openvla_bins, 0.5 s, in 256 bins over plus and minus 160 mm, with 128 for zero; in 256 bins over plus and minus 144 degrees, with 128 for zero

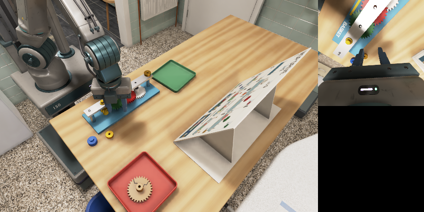R -141 6 672, 0 62 79, 100 -3 3, 40. Base. Camera 617, 1 -63 -78

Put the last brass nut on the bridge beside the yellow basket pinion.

107 174 122 128 120 117 93 128 128 128
